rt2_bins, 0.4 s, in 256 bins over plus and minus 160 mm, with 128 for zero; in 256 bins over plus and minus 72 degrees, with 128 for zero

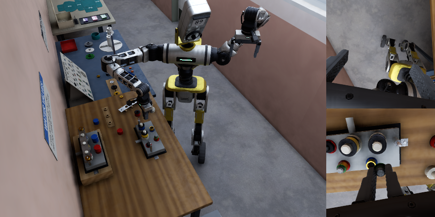R 410 -213 1005, 0 0 -100, -80 -60 0, 17. L 274 296 1380, 0 0 -100, 0 -100 0, 110. Base. Camera 1439 64 2097, -71 -12 -70, -14 99 -3

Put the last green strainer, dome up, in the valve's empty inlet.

0 136 152 107 127 128 130 222 128 128 128 128 128 128 0 128 128 128
